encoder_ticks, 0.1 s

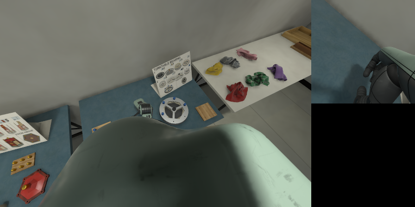R joints 20 -12 118 13 -71 -20, 479 -82 855, 1 0 -100, 100 0 1, 14, tips 22 33 128, 24 80 130, 8 52 90, -13 48 79. Torso joints 717. Base. Camera 87 -30 1678, 41 -22 -89, -47 -88 0
2277,1913,3389,2190,1245,1816,14,22,33,128,24,80,130,8,52,90,-13,48,79,717,0,0,2048

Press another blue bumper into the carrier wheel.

2191,1892,3400,2171,1265,1856,14,22,33,128,23,79,130,8,52,90,-13,49,79,717,0,0,2048
